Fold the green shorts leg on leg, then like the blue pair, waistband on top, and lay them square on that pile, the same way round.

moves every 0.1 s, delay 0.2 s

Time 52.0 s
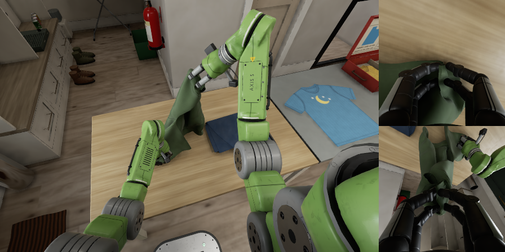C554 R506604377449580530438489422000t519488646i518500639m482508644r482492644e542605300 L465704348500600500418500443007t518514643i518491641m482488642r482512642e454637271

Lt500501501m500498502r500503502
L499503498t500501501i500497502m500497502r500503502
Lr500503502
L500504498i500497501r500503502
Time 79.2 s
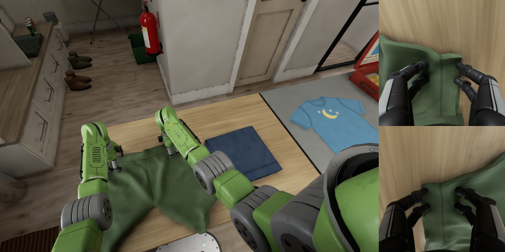C554 R477703363500600500540500408052t518466646i518534647m482535646r482466646e517623299 L411703344500600500491500600052t519534646i518466646m482466646r482534646e435628271

hold
L500500500
hold
hold
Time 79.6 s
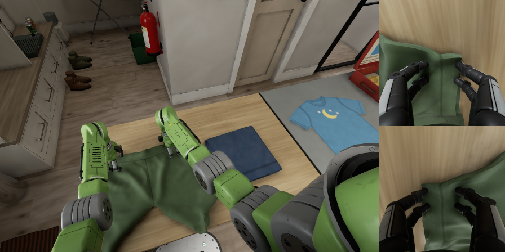C554 R477703363500600500540500408052t518466646i518534647m482534646r482466646e517623299 L411703344500600500491500600052t519534646i518466646m482466646r482534646e436628271

hold
Lr500500501
R501501500r500499501 L501501499
R501502499
R501503499 L501502499
Rt500503500i500497500m500497500r500502500 Lt500498500i500503500m500503500r500498500
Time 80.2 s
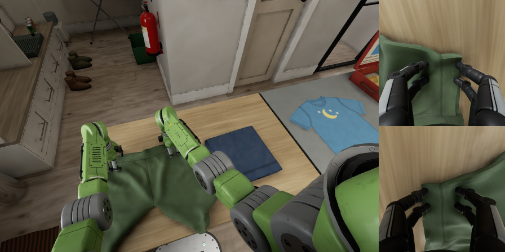C554 R477703363500600500540500408052t518466646i518534647m482534646r482466646e517623299 L411703344500600500491500600052t519534646i518466646m482466646r482534647e435628271

Rt500505499i500492499m500492499r500508499 L500503499t500495499i500507499m500508499r500492498
Rt500515496i500477494m500478494r500523494 Lt500485497i500522495m500522495r500477494
R501504499t500524492i500465487m500466488r500535487 Lt500476493i500534489m500533489r500465488
Rt500518495i500475491m500476492r500525491 L501502499t500481495i500526492m500525492r500474492
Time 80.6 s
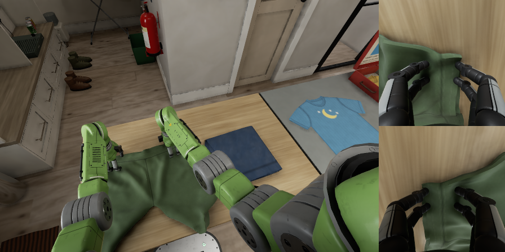C554 R477703363500600501540501408048t518468646i518532647m482532646r482468646e517623299 L411703345500600501491499600048t519532646i518468646m482468646r482532646e435628272

Rt500508500i500491499m500491499r500509499 L501501499t500491499i500510498m500510498r500491499
R500500499t500500503i500502504m500500503r500500503 L501501498t500499502i500498503m500501502r500499502
R500501499t500498503i500503504m500502503r500498504 L501502498t500500502i500496504m500499503r500501503
R501502499i500503503r500497503 Lt500501502i500496504m500498503r500502503
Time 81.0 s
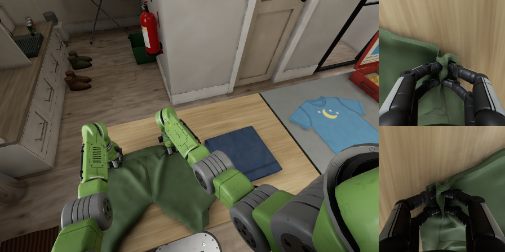C554 R477704363500600500540500408003t518488641i518507640m482510641r482492640e517623299 L411704344500600500491500600003t519513642i518494640m482490641r482508640e435628272

R501503499t500497502i500503502m500502502 Lt500501502i500496503m500498502r500503503
Rt500497502i500503502m500503502r500496502 L500504499
R501504499t500497503i500504502 Li500498501m500498501r500503502
Rt500496503m500503502r500495503 Lt500502501r500504502
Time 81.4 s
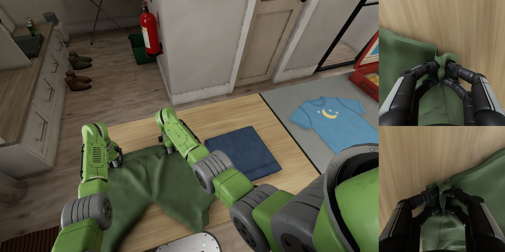C554 R477704364500600501540501408007t518487643i518511644m482512644r482490643e517623300 L411703345500600501491499600009t519513645i518488645m482488644r482509644e435628272

R501504498t500494503i500507502m500506502r500493503 L501503498t500505501i500495501m500495501r500507502
Rt500488502i500512502m500511502r500487502 Lt500511502i500489502m500489502r500513503
Rt500485502i500515502m500514502r500484502 Lt500514502i500486502m500486502r500517503
R501504498t500486502i500514502m500513502r500485502 Lt500513502i500486502m500487502r500516502
Rt500489501i500512501m500512501r500487501 Lt500511501i500488501m500489501r500515501
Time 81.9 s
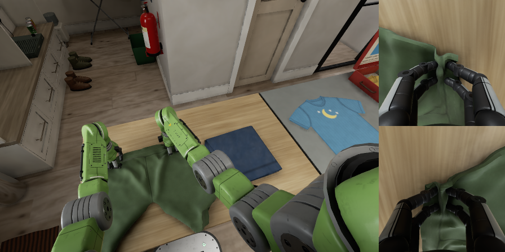C554 R477703364500600501540501408019t518482645i518517645m482518645r482484645e517623300 L411703345500600501491499600020t519518645i518483646m482482645r482515645e435628273

Rt500492501i500510501m500510501r500489501 Lt500508501i500490501m500491501r500513501
R502504498i500509501m500509501r500491501 Li500492501m500492501r500511501
Rt500500501i500502501m500502501r500498501 Lt500500501i500498501m500498501r500503502
Rt500505499i500493499m500492499r500507499 Lt500495499i500507499m500507499r500493499
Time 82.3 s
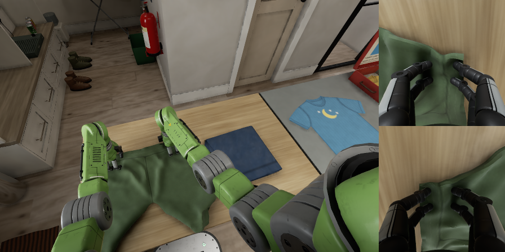C554 R477703364500600501540501408040t518471646i518527646m482527646r482472646e517622300 L411703345500600501491499600041t519529646i518472646m482473646r482527646e435628272

Rt500518495i500474492m500474492r500526493 L501504498t500483495i500524492m500524492r500476493
R501504498t500529488i500459481m500459481r500540482 Lt500472489i500539482m500538482r500462483
Rt500528487i500462479m500462479r500538480 Lt500473489i500536482m500535482r500464482
Rt500515494i500480491m500478490r500522490 Lt500485495i500518493m500520492r500479491
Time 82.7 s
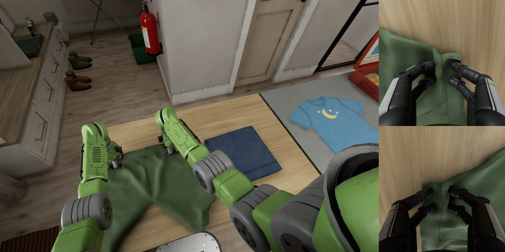C554 R477704363500600501540501408015t518482643i518513642m482513642r482485643e517623299 L411703345500600501491499600017t519518644i518486642m482487642r482514642e435628272

R501501499t500508499i500489497m500487496r500514496 L500502498t500492499i500508499m500512498r500488497
R501502499t500503501i500496500m500494499r500507499 Lt500497500i500503501m500506500r500493499
R501503499t500501501i500498501m500496500r500504500 Lt500498501i500501502m500504501r500496500
Rt500500502i500500502m500498501r500501501 Lt500499501i500499502m500501501r500498500
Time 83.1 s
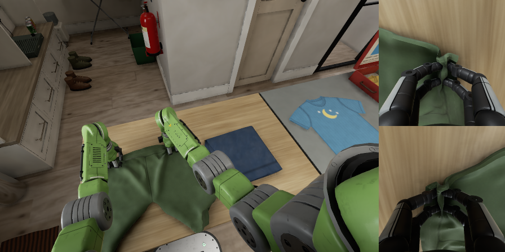C554 R477704363500600501540501408001t518489642i518506641m482508642r482491642e517623299 L411704345500600501491499600002t519512643i518494641m482492642r482509643e435628272

R501504499t500498502i500502502m500500501r500499501 Lt500500501i500498502m500500501r500500501
Ri500502502m500501502r500498502 Li500498502m500499501r500500501
Rm500501501 Lt500501501i500498502m500499501r500501501
Rt500496502i500504502m500503502r500496502 Lt500503501i500496501m500497501r500503501
Rt500493502i500508502m500508502r500492502 Lt500506502i500492502m500493502r500507502
Rt500491503i500511503m500511503r500490503 Lt500507502i500490502m500490502r500510503
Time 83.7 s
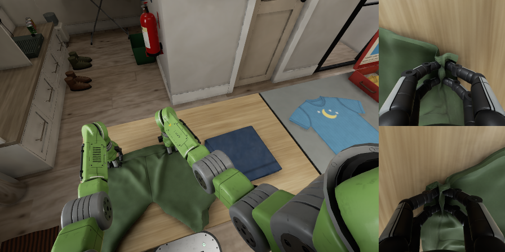C554 R477704364500600501540501408004t518489644i518509644m482509644r482490644e517623300 L411703345500600501491499600007t519513645i518490645m482490644r482510644e435628273

R501504498t500491503i500511502m500511502r500490503 Lt500507502i500491502m500491502r500510503
Rt500491503i500510502m500510502r500490503 Lt500507502i500492502m500491502r500510503
Rt500492502i500509502m500509502r500491502 L501504498t500507501i500493501m500493501r500509502
Rt500493502i500508502r500492502 Lt500506501i500494501m500493501r500509502
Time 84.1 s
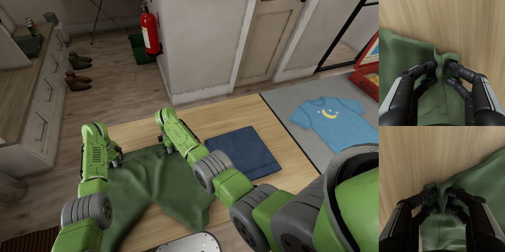C554 R477703364500600501540501408017t518483646i518517646m482517646r482484645e517623300 L411703345500600501491499600019t519517646i518483646m482483646r482516645e435628273

R502505498t500499501i500501501m500501501r500498501 Lt500501501i500499501m500499501r500503501
R502505498t500507498i500491497m500491497r500509497 L501504498t500492498i500511497m500511497r500490497
Rt500516495i500478492m500478492r500522492 Lt500482494i500526490m500526490r500475490
R502504498t500522490i500470485m500469485r500531485 Lt500473487i500537480m500537480r500464480
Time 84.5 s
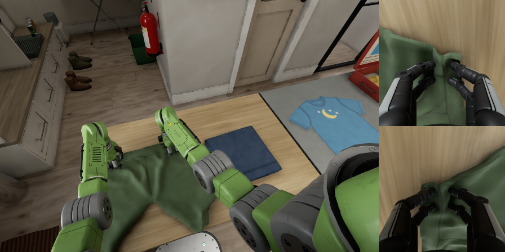C554 R477703364500600501540501408024t518480647i518520646m482520646r482480646e517623300 L411703345500600501491499600025t519521646i518480646m482479646r482519646e435628273

Rt500520490i500473485m500472485r500528485 Lt500477488i500531481m500531481r500469481
R501502498t500517492i500476487r500525487 Lt500481491i500524487m500526486r500474486
R501503498t500514494i500480490m500478489r500522489 L501502498t500483493i500521489m500523488r500477488
Rt500512495i500482492m500480491r500519491 Lt500485494i500519491m500521490r500479490
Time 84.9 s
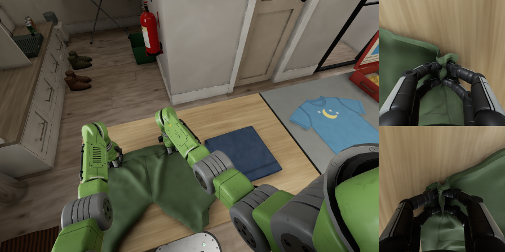C554 R477704363500600501540501408000t518491643i518507642m482509642r482492642e517623299 L411703344500600501491499600001t519511643i518494642m482491642r482508642e435628272

Rt500510496i500484493m500483492r500517493 L500503498t500487494i500517492m500519491r500481491
Rt500508497i500487495m500486494r500514494 L500504498t500489495i500514494m500516493r500484493
R501504498t500510496i500485494m500484493r500516493 Lt500488495i500516493m500518492r500483492
Rt500518490i500474485m500473484r500527484 Lt499480490i500526485m500528484r500472484
Rt500523487i500469480m500467479r500532479 Lt499476486i500532479m500534478r500467478
Rt500527483i500463473m500462472r500538472 Lt500472482i500537473m500539472r500462472
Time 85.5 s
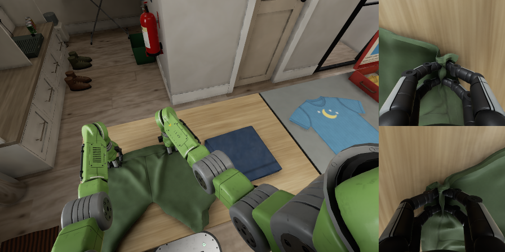C554 R477704364500600501540501408001t518491644i518508643m482509644r482492643e517623300 L411703345500600501491499600002t519510644i518493643m482491644r482508643e435628272

Rt500528482i500463472m500461471r500539471 L501503498t500471481i500538472m500539471r500461471
Ri500462472 Lm500539471
L500504498
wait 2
R501497497 L501498497
R502490496 L501490496
R501480496499501500500m500460471 L500480496499499500500
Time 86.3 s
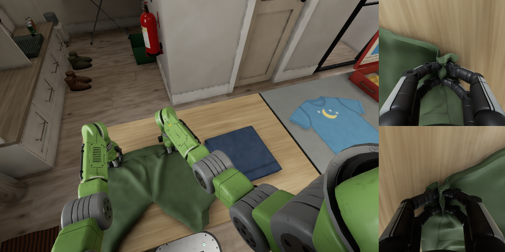C554 R477704364500600501540501408000t518492644i518507643m482509643r482492643e517623300 L411703345500600501491499600000t519510644i518493642m482491643r482507643e435628272

R501471496 L500472496
R502466495500501500500 L500466495500499500500
R502463495500501500500 L500463495500499500500
R501462495501502500500 L499462497501498500500
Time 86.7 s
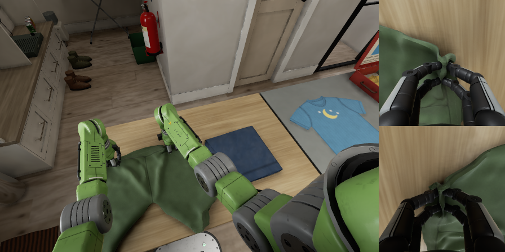C554 R477696361500600500539500408000t518492644i518507643m482509643r482492643e519622296 L411696343500600500490500599000t519510644i518494642m482492643r482507643e436627269

R500462496502502500500 L498462498502498501500
R499462497503502501500 L498462498503498501500
R499462497503502501500 L498462497503498500500
R499462496503502500500 L498462497503498500500
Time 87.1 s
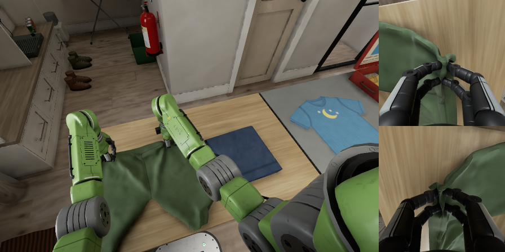C554 R477680360499600502537502407000t518492644i518507643m482509644r482492643e520619293 L410680342499600503487497599000t519510644i518494642m482492643r482507643e436623267

R498462496503502500500 L497462498503498501500
R497462496503502501500 L497462498503499501500
R497462496503502501500 L498462498503499501500
R498462497503501501500 L498462498503498501500
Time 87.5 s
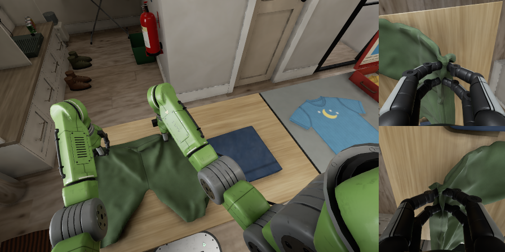C554 R476664359498600508534508406000t518492644i518507643m482509644r482492643e521615291 L409664341498600508485492598000t519510644i518494642m482492643r482507643e436619265

R498462497503501501500 L497462498503498501500
R497462498503502500500 L498462498503498500500
R497462498503502500500 L498462498503498500500
R498463498504502501500 L497462498504499501500
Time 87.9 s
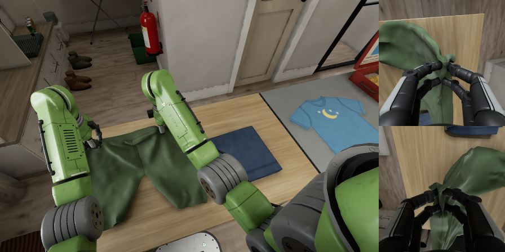C554 R475647358496599513531513406000t518492644i518507643m482508644r482492643e520610290 L408648341497599513482487598000t519510644i518494642m482492643r482507643e436613265

R498463499505501502500 L497462499505499501500
R498463500506501502500 L498462501506499501500
R498463501506501502500 L498463502506499502500
R497463503506501502500 L497463503506499502500
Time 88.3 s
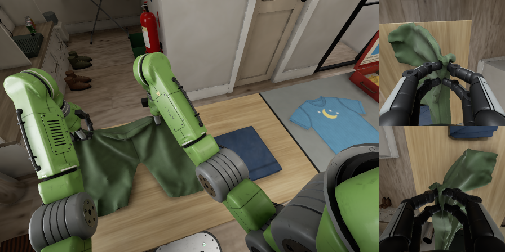C554 R473631358495598519529520406000t518492644i518507643m482508644r482492643e519602289 L407631341496598519480480596000t519510644i518494642m482492643r482507643e435606265

R496463504506501502500 L496463504506499501500r500461470
R496463505506501502500 L496463505506499501500
R497463506506501502500 L496463506506499501500
R497463507506501502500 L496463507506499501500
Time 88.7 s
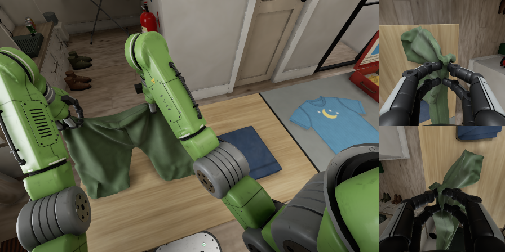C554 R471615359492596528527529408000t518492644i518507643m482508643r482492643e517596290 L405615343493596528480471594000t519510644i518494642m482492643r482507643e434599266

R496463507506501502500 L496463507506499502500
R496463508506501502500 L497463507507499502500
R496463508506501502500 L497463508507499502500
R496466508506501502500r500540470 L496466508506499501500
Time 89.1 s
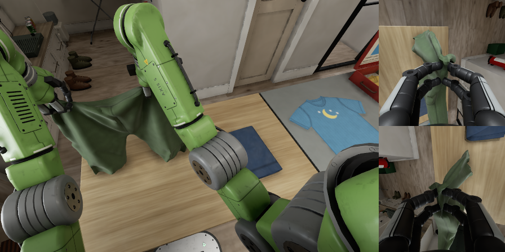C554 R469599363490593536524538411000t518492644i518507643m482508643r482492644e515588292 L402600346491593536479463590000t519510644i518494642m482492643r482507643e432591270

R497471508506501502500 L497469507505499501500
R498477506505501501500 L498476505504500501500
R499483503503500501500 L499483504504500501500m500539471
R501490501502500501500 L500490501
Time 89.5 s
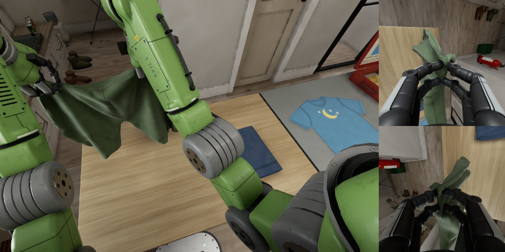C554 R467585367489589544522545414000t518492644i518507643m482508643r482492644e512580295 L400585350489589544478455586000t519510644i518494642m482492643r482507643e430584274

hold
hold
hold
hold
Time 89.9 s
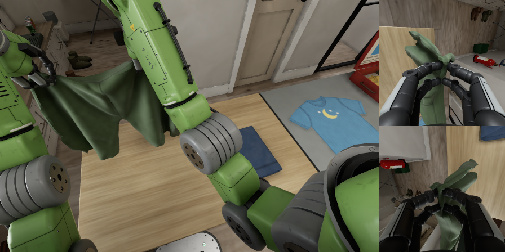C554 R467581369488588547522548415000t518492644i518507643m482508643r482492644e511578296 L400581352488588547478452585000t519510644i518494642m482492643r482507644e429582275

hold
hold
R502499498
hold
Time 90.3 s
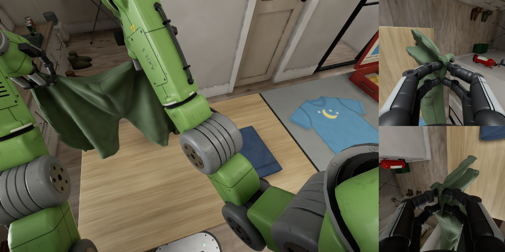C554 R467581369488588547522548415000t518492644i518507643m482508643r482492644e511578296 L400581352488588547478452585000t519510644i518494642m482492643r482507644e429582275

hold
hold
hold
hold
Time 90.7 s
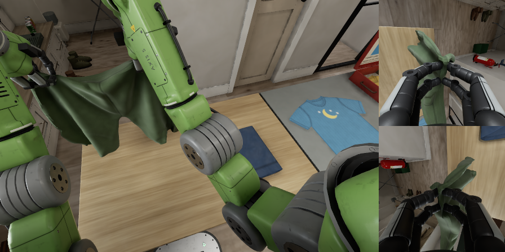C554 R467581369488588547522548415000t518492644i518507643m482508643r482492644e511578296 L400581352488588547478452585000t519510644i518494642m482492643r482507644e429582275

hold
hold
hold
hold
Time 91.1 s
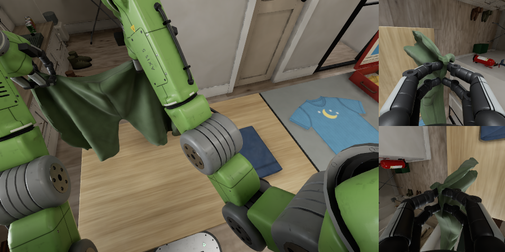C554 R467581369488588547522548415000t518492644i518507643m482508643r482492644e511578296 L400581352488588547478452585000t519510644i518494642m482492643r482507644e429582275

hold
hold
hold
hold
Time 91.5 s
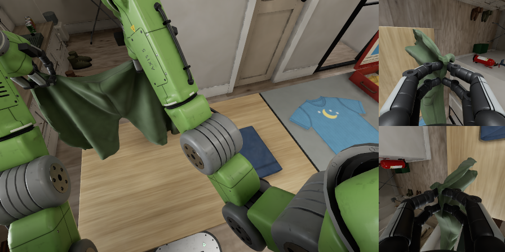C554 R467581369488588547522548415000t518492644i518507643m482508643r482492644e511578296 L400581352488588547478452585000t519510644i518494642m482492643r482507644e429582275

hold
hold
hold
hold
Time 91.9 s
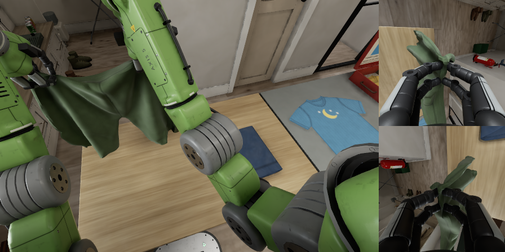C554 R467581369488588547522548415000t518492644i518507643m482508643r482492644e511578296 L400581352488588547478452585000t519510644i518494642m482492643r482507644e429582275

hold
hold
hold
hold
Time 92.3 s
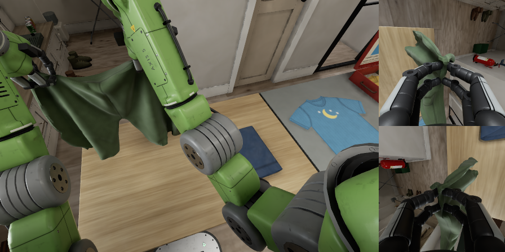C554 R467581369488588547522548415000t518492644i518507643m482508643r482492644e511578296 L400581352488588547478452585000t519510644i518494642m482492643r482507644e429582275

hold
hold
hold
hold
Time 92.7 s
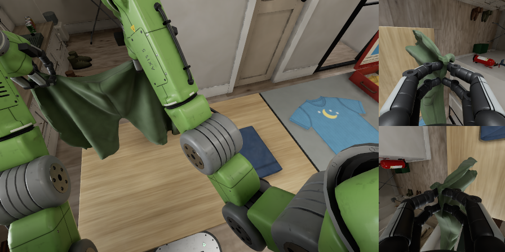C554 R467581369488588547522548415000t518492644i518507643m482508643r482492644e511578296 L400581352488588547478452585000t519510644i518494642m482492643r482507644e429582275

hold
hold
hold
hold
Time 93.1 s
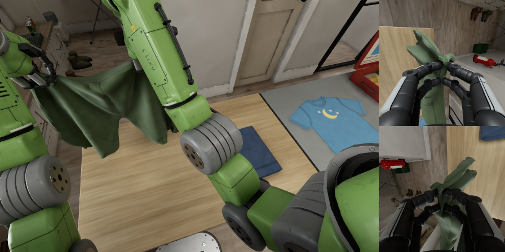C554 R467581369488588547522548415000t518492644i518507643m482508643r482492644e511578296 L400581352488588547478452585000t519510644i518494642m482492643r482507644e429582275

hold
hold
hold
hold
